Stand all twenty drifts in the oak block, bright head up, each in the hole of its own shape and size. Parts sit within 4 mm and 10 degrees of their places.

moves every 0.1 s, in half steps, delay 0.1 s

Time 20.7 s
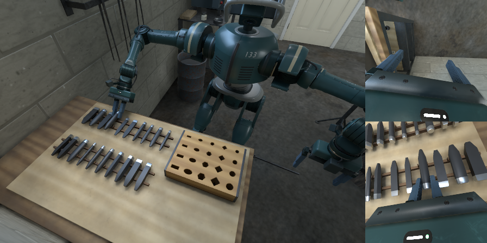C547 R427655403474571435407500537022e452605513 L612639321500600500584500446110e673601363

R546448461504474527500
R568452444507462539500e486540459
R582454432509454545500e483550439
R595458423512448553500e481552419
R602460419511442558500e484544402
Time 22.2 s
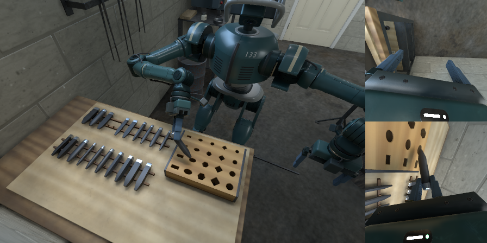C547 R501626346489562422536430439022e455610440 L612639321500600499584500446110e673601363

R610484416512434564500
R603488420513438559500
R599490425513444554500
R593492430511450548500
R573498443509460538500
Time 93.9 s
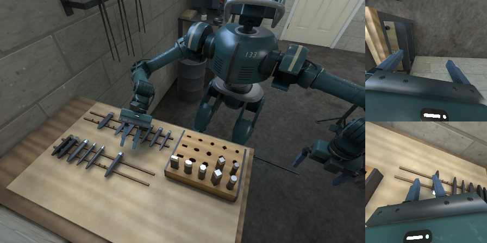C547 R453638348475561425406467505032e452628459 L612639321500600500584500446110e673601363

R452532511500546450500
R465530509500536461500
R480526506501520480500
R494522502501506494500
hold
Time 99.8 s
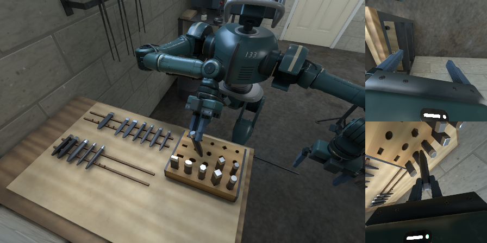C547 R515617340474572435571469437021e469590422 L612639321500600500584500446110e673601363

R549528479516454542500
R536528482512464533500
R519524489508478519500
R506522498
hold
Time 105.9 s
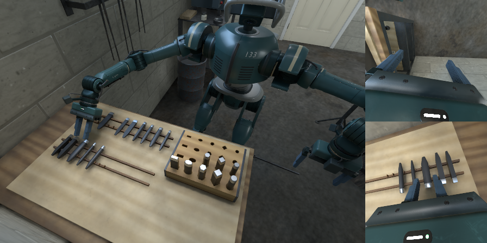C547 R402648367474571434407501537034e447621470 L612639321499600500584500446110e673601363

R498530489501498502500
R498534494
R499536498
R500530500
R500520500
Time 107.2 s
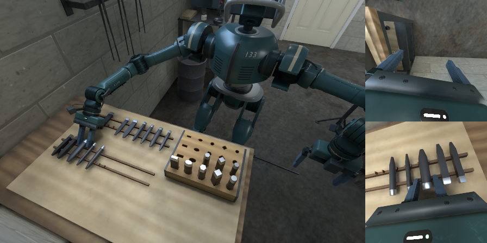C547 R401659365475571435407500536034e449625468 L612639321499600500584500446110e673601363

hold
hold
R498500501500500500466
hold
hold
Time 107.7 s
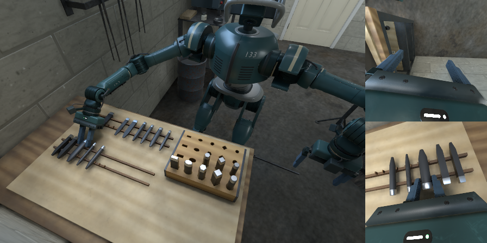C547 R401659365474571435407500537025e449625468 L612639321499600500584500446110e673601363

hold
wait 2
R502490499
R502480499
R500462500
R503450501499498503500
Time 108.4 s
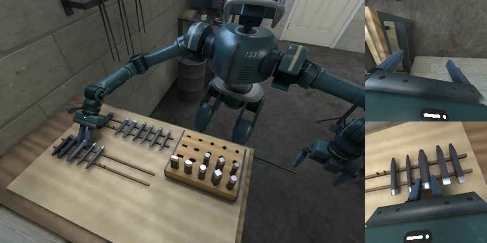C547 R401657365475571435407500536024e449624468 L612639321500600500584500446110e673601363

R522446497503486512500
R546448493508472526500
R565452489514458539500
R580456487520450547500
R596460485523442555500
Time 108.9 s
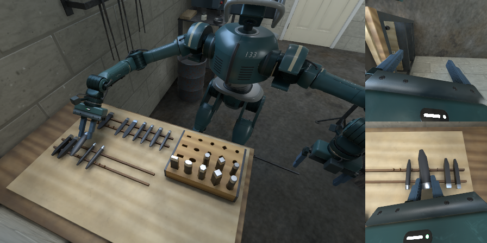C547 R410644364474571434403481517024e447619470 L612639321500600500584500446110e673601363

R607460483522436557500
R617460481524432561500
R624462479527430564500
R627466477527428564500
R630468474526428562500
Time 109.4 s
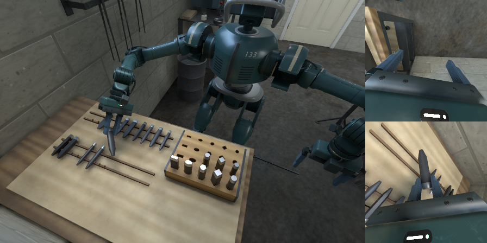C547 R440633359474571435438436455024e446614467 L612639321500600500584500446110e673601363

R632470473527428564500
R633472472525430565500
R631474469525430565500
R626476468527430564500
R622480466526432562500
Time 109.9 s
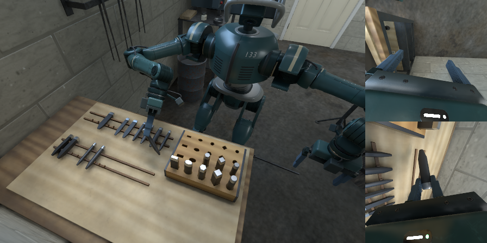C547 R476626352474571435524439424024e450605449 L612639321500600500584500446110e673601363

R615484466524436556500
R603488466520442551500
R592492469520448547500
R576498473516458538500
R557502478510468529500
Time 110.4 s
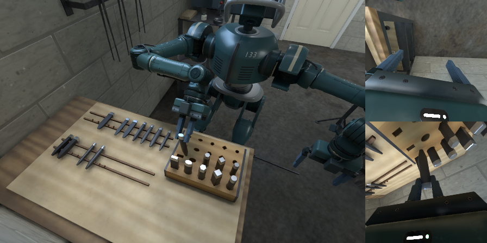C547 R506622343474572435585485449024e463593428 L612639321500600500584500446110e673601363

R531512489506482515500
R509516496
R498512501500498500500
hold
hold
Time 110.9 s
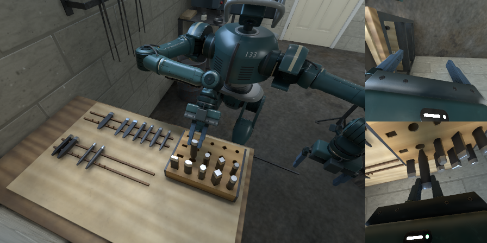C547 R514625340474571435593500463024e469591423 L612639321500600500584500446110e673601363

hold
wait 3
R500506500
R499516498500502500500
R500526500
R500530500
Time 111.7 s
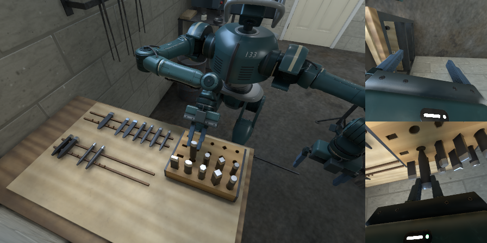C547 R513627340474571435592500462024e468592423 L612639321500600500584500446110e673601363

R500532500
R500534500
R500532500
R500526500
R500518500
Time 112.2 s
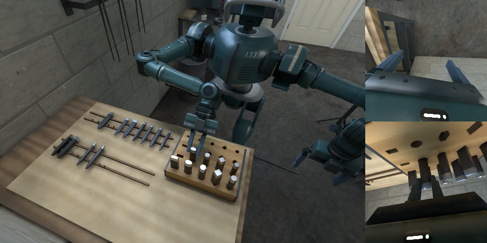C547 R513636340474572435592500462024e468596422 L612639321499600500584500446110e673601363

R500510500
R500504500
hold
hold
R500502500501500502510
hold
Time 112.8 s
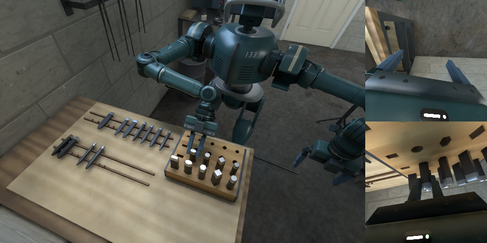C547 R513639340474571435592500462024e468598422 L612639321499600500584500446110e673601363

hold
hold
R500492500
R500482500
R500468500
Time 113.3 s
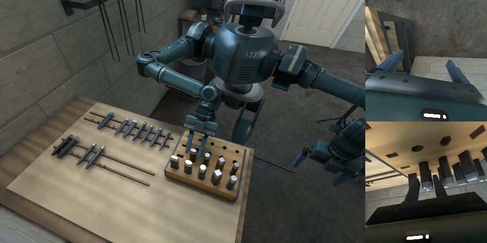C547 R513638340473572436592501462034e469597422 L612639321500600500584500446110e673601363

R500452500
R490450507497508492500
R473458521492520481500
R452472535488534467500
R435484547484544458500
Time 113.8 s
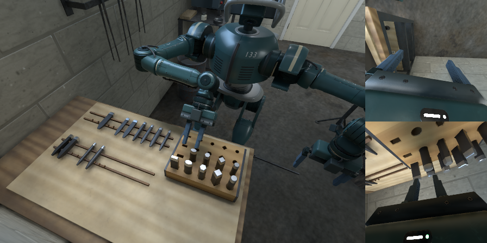C547 R509626343473572435588490453034e466593425 L612639321499600500584500446110e673601363

R423494557479554451500
R414502566477560445500
R404508572476566439500
R398512574474568438500
R393516578473572436500
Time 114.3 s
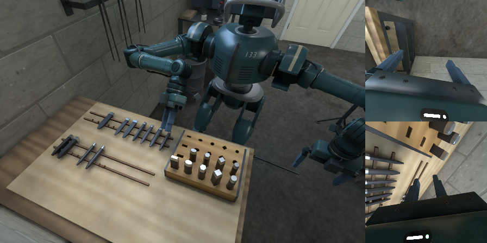C547 R486626360474572435534444424034e451602446 L612639321499600500584500446110e673601363

R393520580473572436500
R393524580473570436500
R391526579473570436500
R391528579473572436500
R396528578473570436500
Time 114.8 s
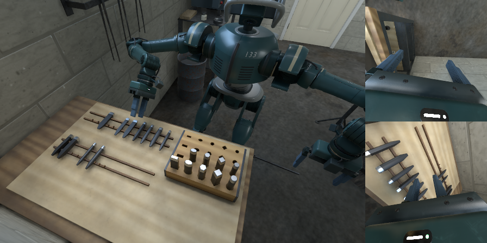C547 R456632382475571435446434449034e445610483 L612639321499600500584500446110e673601363

R396530578473570436500
R401530572476566439500
R408532567478562443500
R418530561480558449500
R429530553482550456500
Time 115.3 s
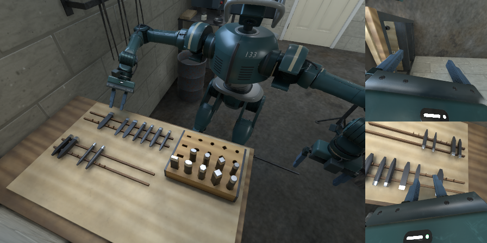C547 R429640402475571435404476511034e451603511 L612639321499600500584500446110e673601363

R445530540486540466500
R463528528489526476500
R485526513495512489500
R497518502
R502508499
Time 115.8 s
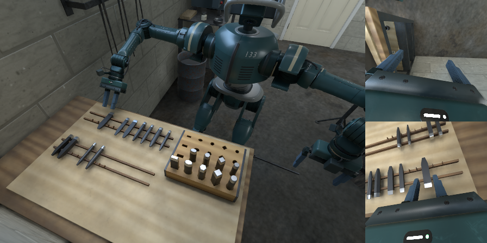C547 R419648410474571434407501538034e454599518 L612639321499600500584500446110e673601363

hold
hold
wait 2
R498510494
R497520488
R498530489
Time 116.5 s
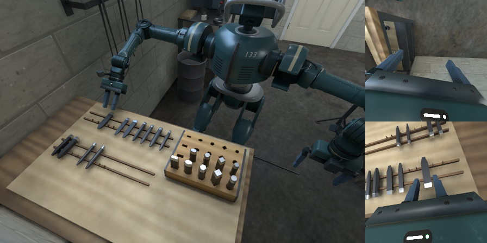C547 R419649409474571435407501537034e454600517 L612639321499600500584500446110e673601363

R499536496
R499536498
R499532498501498502500
R500522500
R501514502500500500500
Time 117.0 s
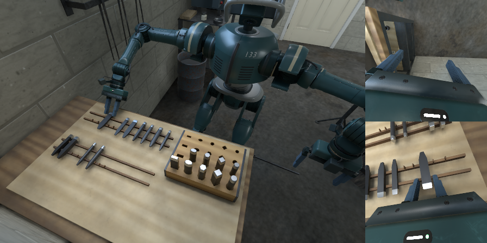C547 R418658407474571435407500537034e452603514 L612639321499600500584500446110e673601363

R500506500
hold
hold
hold
R500500500500500500466
hold
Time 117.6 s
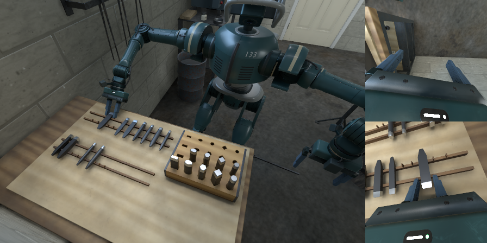C547 R418660407474571435407500537034e452603514 L612639321499600500584500446110e673601363

hold
hold
hold
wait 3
R500492500
R500480500
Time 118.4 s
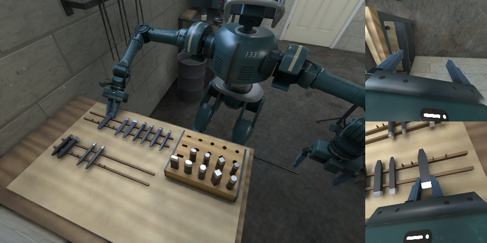C547 R418660407474571435407500537023e452603514 L612639321500600500584500446110e673601363

R500462500
R503450498499498503500
R517446489503486512500
R532450476510472525500
R549454462515460536500
